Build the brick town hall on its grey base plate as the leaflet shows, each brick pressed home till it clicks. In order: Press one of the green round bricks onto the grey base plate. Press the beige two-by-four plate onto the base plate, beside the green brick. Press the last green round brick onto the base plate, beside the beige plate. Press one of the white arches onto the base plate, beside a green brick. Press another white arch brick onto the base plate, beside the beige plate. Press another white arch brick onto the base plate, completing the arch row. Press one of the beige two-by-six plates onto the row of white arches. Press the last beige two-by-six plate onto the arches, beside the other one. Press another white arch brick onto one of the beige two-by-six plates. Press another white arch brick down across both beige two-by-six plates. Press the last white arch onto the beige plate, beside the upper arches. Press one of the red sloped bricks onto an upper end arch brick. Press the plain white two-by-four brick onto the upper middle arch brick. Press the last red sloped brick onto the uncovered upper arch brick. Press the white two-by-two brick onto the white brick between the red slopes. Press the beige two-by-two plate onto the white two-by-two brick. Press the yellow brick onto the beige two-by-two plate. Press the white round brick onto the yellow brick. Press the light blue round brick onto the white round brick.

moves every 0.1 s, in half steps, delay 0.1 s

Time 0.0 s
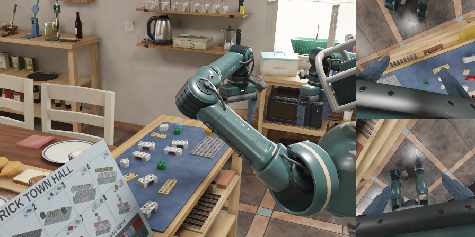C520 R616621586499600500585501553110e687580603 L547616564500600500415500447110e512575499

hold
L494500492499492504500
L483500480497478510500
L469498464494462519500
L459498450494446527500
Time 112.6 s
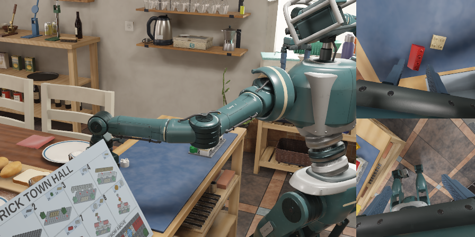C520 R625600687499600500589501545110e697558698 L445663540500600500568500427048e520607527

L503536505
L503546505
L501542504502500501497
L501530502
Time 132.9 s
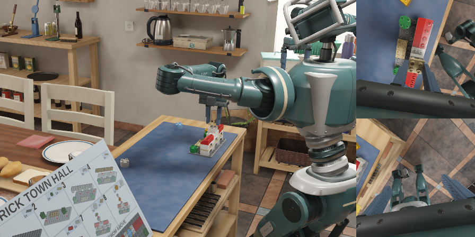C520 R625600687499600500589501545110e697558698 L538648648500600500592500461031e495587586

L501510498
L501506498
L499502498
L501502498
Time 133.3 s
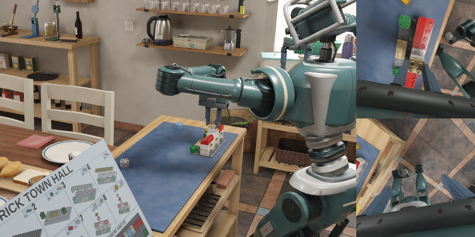C520 R625599687499600500589501545110e697558698 L538649648500600500592500461031e495588586

L504502499
L503502503
L500502506
L496502505
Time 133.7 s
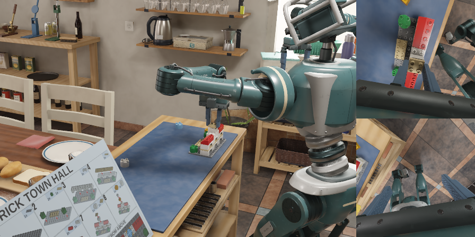C520 R624600687499600500589501545110e697558698 L538650648500600500592500461031e495588587

L493500502
L496502499
L499502498
L501508496
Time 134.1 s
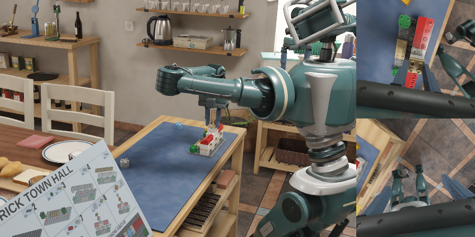C520 R625600687499600500589501545110e697558698 L538650648500600500592500461031e495588586

L501514496
L501518496498502499500
L499520496
L499520496
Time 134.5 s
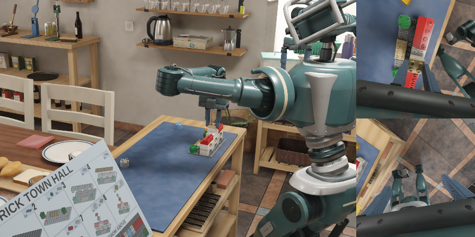C520 R625599687499600500589501545110e697558698 L538650648500600501592501461031e495588586

hold
hold
L501508498
L502500499498500499510
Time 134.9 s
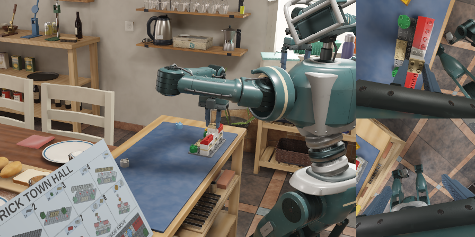C520 R625600686499600500589501545110e697558698 L538651648500600500592500460031e495588586

L502498499500500500507
hold
L500498500500500500500
L499496502
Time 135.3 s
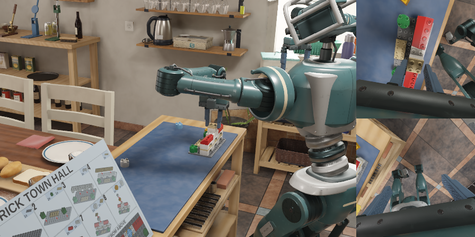C520 R625599687499600500589501545110e697558698 L538650648500600500592500460038e495588586

L499484502
L500470508500502500505
L500472542500514500500e505478537
L502486582500526500505e512476577
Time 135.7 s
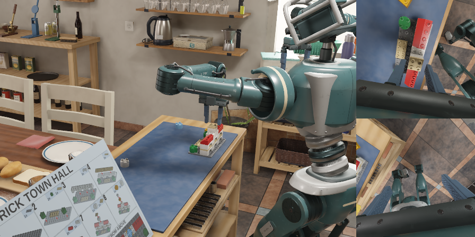C520 R625599686499600500589501545110e697558698 L538646649500600500591500459043e495587587

L502504618500536500500
L502522632500542500500
L501548628502542501500
L503572607502536501500
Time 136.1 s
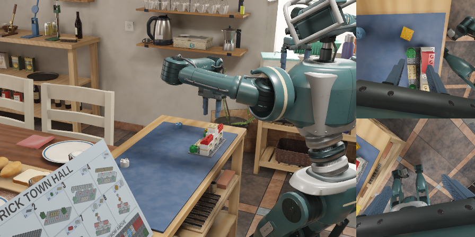C520 R625599687499600500589501545110e697558698 L538648673500600499577499437048e499585606

L502576570502522501500
L500568535502512501500
L499540510
L499516502
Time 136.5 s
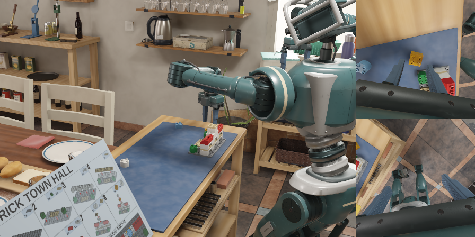C520 R625599687499600500589501545110e697558698 L539662686500600499567499426048e504592621

hold
hold
L501514498500498500500e500500500
L501528496e501502502
L501534496e501512502
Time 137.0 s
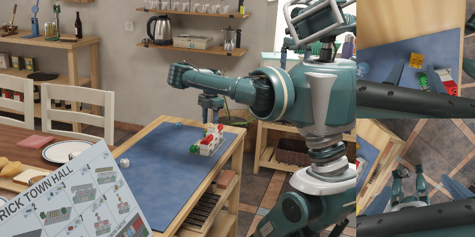C520 R625599687499600500589501545110e697558698 L539664686500600500567500426048e504593621

L499532498500500500497e499518502
L498524499e501510502
L500514500e501500502
Le500504500
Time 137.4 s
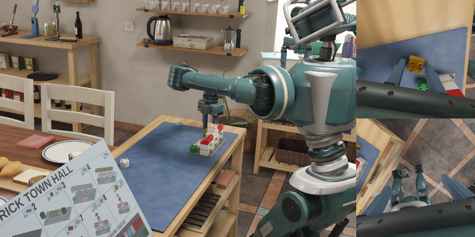C520 R624599687499600500589501545110e697557698 L539670686500600500568500427045e505595622

hold
hold
L499500502500500500460
L499500502500500500460
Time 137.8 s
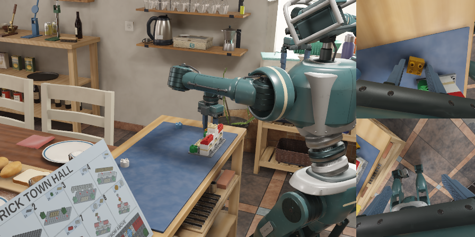C520 R625599687499600500589501545110e697558698 L539671686500600500568500426045e505595622

L500500500500500500460
L501500498500500500465
hold
hold
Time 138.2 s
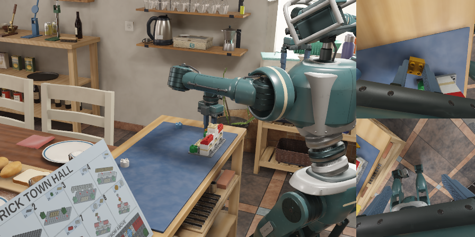C520 R625600687499600500589501545110e697558698 L539671686500600500568500426030e505595622

L499496502
L499478502
L501456498
L500438487500496500500
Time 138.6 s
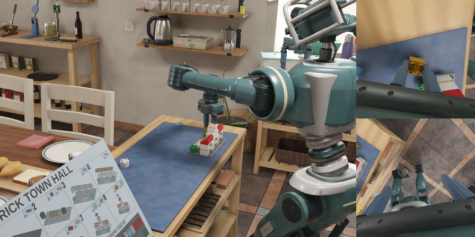C520 R625600687499600500589501545110e697558698 L539668686500600500568500426030e505594622

L499430475500490500500
L498424451500484500500
L499424427498476499500
L499434408498470499500
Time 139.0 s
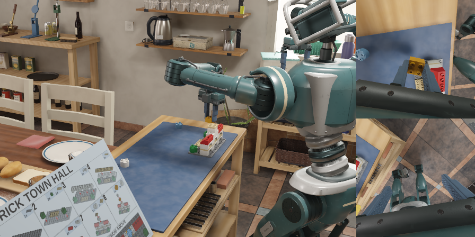C520 R625600687499600500589501545110e697558698 L538653678500600501574501432030e502588615

L498450397498468499500
L497466393498466499500e480486406
L500478398498468499500
L499494420498474499500
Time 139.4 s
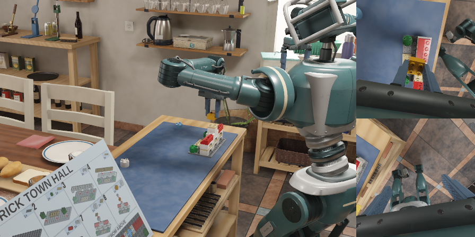C520 R625600687499600500589501545110e697558698 L538643657500600501587500451030e497584597

L499506448498482499500
L500508473
hold
hold
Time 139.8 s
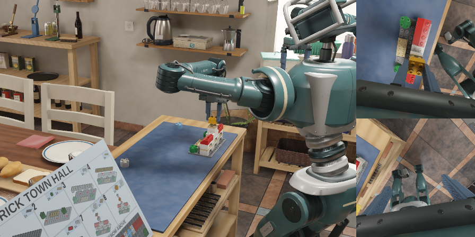C520 R625600687499600500589501545110e697558698 L538644648500600500592500461030e495585586

hold
L499508502
L499514504
L499512504
L499508502
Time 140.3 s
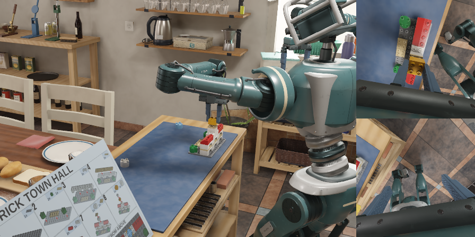C520 R625600687499600500589501545110e697558698 L538645648500600500592500461030e495586586

L501506502
hold
L498502501
L496502501
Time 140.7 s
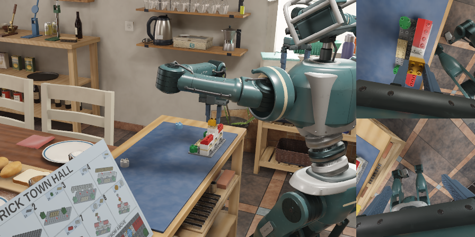C520 R625599687499600500589501545110e697558698 L538646648500600500592500461030e495586587

L497502497
L500502494
L504502495
L504502499
